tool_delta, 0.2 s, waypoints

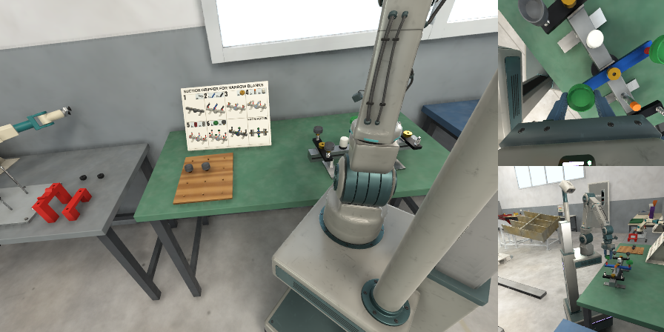R 400 481 691, 0 100 0, 41 -1 91, 48. Base. Camera 1451, -6 63 77, 100 9 0

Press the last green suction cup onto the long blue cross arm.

R494501500500500500490 B500500500
